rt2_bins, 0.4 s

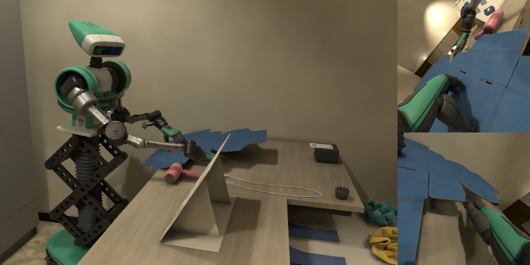R 658 -83 791, 16 26 -95, 52 79 31, 30, tips 55 104 75, 27 144 97, 5 153 102, -18 145 97, -39 119 91. L 424 120 821, 31 1 -95, -83 50 -27, 80, tips 14 1 124, 21 -94 126, 4 -94 125, -12 -95 122, -28 -96 107. Base. Camera 939 -1777 1462, -19 94 -27, 98 21 3

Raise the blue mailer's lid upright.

0 135 161 136 127 129 136 174 128 128 128 128 128 128 128 128 128 128 128 128 128 128 128 128 128 127 128 136 128 51 128 127 128 128 128 128 128 128 128 128 128 128 128 128 128 128 128 128
